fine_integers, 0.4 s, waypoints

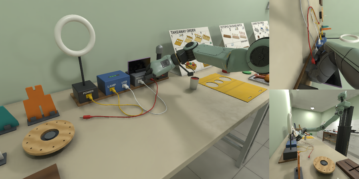R 844 -28 40, 74 5 -68, -2 100 5, 7, tips 23 37 129, 25 73 131, 8 54 77, -13 52 68. Camera 228 492 378, 74 -50 -45, -57 -82 -1
84438,-2846,3992,32,23141,711,745,2328,3674,12912,2456,7295,13064,802,5363,7706,-1341,5157,6792

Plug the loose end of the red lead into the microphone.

83787,-2874,5176,120,23141,675,1155,2228,3474,12912,2373,7822,13065,801,5259,8847,-1341,4927,7859
